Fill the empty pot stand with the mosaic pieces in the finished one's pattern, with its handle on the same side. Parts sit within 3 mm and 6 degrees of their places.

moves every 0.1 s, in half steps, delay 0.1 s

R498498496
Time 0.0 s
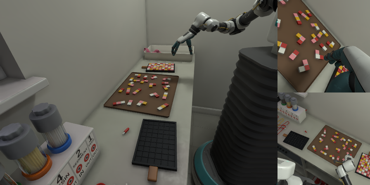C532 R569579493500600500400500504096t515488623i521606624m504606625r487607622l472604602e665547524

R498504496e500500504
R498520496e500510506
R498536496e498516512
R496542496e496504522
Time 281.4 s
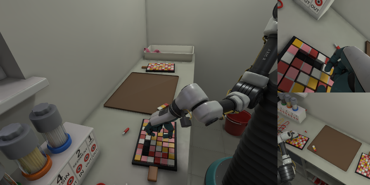C532 R514615351498600496404499528017t517525606i517569607m507544574r490540564l478539558e608589378

R521480599502530498500
R520484601502532498500
R522490603502532498500
R522494603502532498500
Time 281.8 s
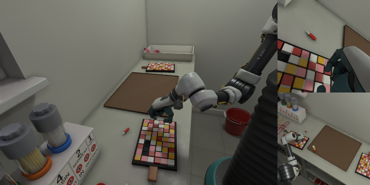C532 R517612371498600497412500547017t517525606i517569607m507544574r490540566l478539559e608592390

R522502601502530498500
R520508601504530499500
R521512599504530499500
R521516597502530498500
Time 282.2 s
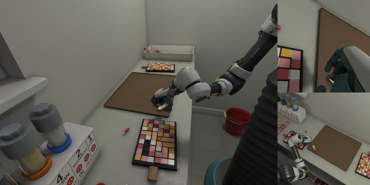C532 R521614391499600499424500565017t517525606i517569607m507544574r490540566l478539559e609592408

R517516582502526498500
R514512565502520498500
R509508544500514498500
R506504525500508500500
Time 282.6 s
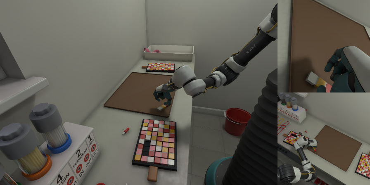C532 R524617407500600500435500576017t517525606i517569607m507544574r490540566l478539559e610588424

R504500511
R502498502502502500500
hold
hold
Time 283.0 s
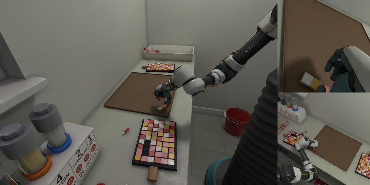C532 R525618409500600501438499578017t517525606i517569607m507544574r490540566l478539559e610587428

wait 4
R500498498
hold
hold
hold
R504508499
R506520499498502500500
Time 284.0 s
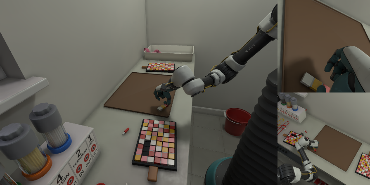C532 R524618409500600501438499578017t517525606i517569607m507544574r490540566l478539559e610587427

R506526499
R504526499
R502524498
R502520500
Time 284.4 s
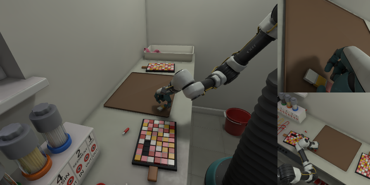C532 R525624409500600500439500579017t517525606i517569607m507544574r490540566l478539559e612588427

R500512500
R502508498
hold
R502498498
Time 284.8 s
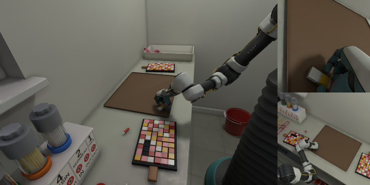C532 R525627409500600500439500579017t517525606i517569607m507544574r490540566l478539559e613589426

hold
Rt500505500i500495500
hold
Ri500495500
Ri500495500
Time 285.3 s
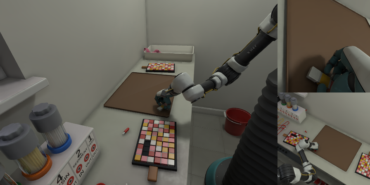C532 R525627410500600500439500579010t517529606i518565608m507544574r490540566l478539559e613589426

Rt500501500i500495500
Rt501502500i501495500
Rt500500499i500499499
Rt501503498i501497498m500500498r500500498l501500499
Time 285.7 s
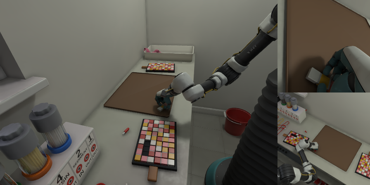C532 R525626410500600500439500579009t517529607i518562608m507544574r490540566l478539559e613589426

Rt501505497i501495497m500500497r500500497l501500497
Rm500500497
R500492498t500506497i501493497m500500497r500500497l501500497
R500482498m500500497r500500497
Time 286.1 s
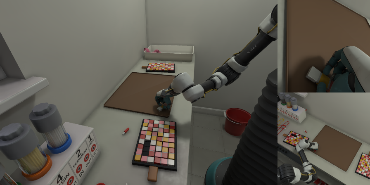C532 R525627410500600500439500579008t518530606i518562608m507544571r490540563l479539557e613589426

R501470496m500500497l500501498
R499462492500498500500m500500497r500500497l500500498
R493460479500494500500
R486458461500488500500m500500497r500501497l500501498
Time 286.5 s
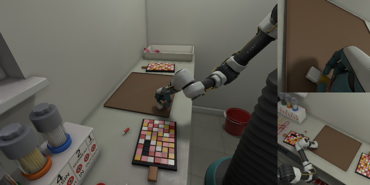C532 R525621409500600500438500578008t518530607i518562608m507544568r490540559l479540554e611588426

R478460438500482500500
R469462414500474502500m500500497l500501498
R463468401500470502500
R462478395500468500500m500501498r500501499l500501499
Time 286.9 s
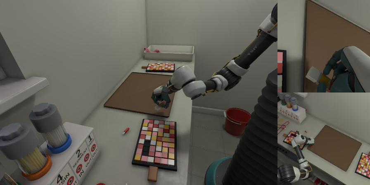C532 R520614395500600500427500569008t518530607i518562608m507544564r490541557l478541552e607590415

R462488395500468500500
R464494395500468502500
R464500395498468502500i501492496r499501499
R462506397498468502500
